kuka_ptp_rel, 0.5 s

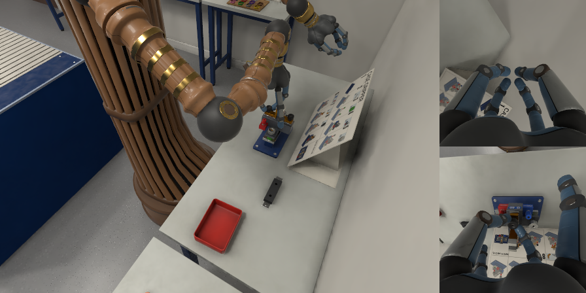R joints 20 62 -96 114 57 -103 55, 501 45 159, 9 -12 -99, 78 62 -1, 18, tips 0 -18 178, 120 0 176, 0 19 178, -117 0 177. L joints 84 75 -115 127 9 -67 -27, 674 459 238, 75 27 -60, -11 95 29, 19, tips 0 19 179, 20 0 179, 0 -19 179, -19 0 179. Torso joints 505. Base. Camera 654 -721 845, -27 57 -78, 90 43 0

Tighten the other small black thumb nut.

R: PTP_REL {A1 2.06, A2 8.20, A3 -7.32, A4 4.37, A5 1.06, A6 11.84, A7 -32.76}
R: GRIP(25.9)
R: SET_thumb({thumb_x 0.0, thumb_y -8.9, thumb_z 3.5})
R: SET_index({index_x 2.2, index_y 0.0, index_z -1.2})
R: SET_middle({middle_x 1.3, middle_y 10.2, middle_z 3.8})
R: SET_ring({ring_x -1.4, ring_y 0.0, ring_z -0.6})
L: PTP_REL {A1 0.00, A2 -0.04, A3 -0.05, A4 -0.01, A5 -0.08, A6 0.00, A7 0.02}
